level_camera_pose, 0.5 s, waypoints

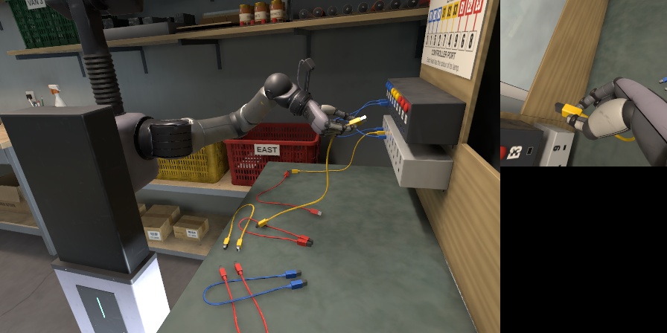R 226 186 664, 97 24 4, -10 55 -83, 1, tips 17 31 103, 16 50 105, 6 38 53, -8 36 47. Base. Camera 521, -3 39 92, 100 7 0
R557547416597524504490555417001t500500500i500500500m500500500r500500500 B500500500

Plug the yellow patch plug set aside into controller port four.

R539519428599504514505581441000t499525488i503473486r500499500 B499500500
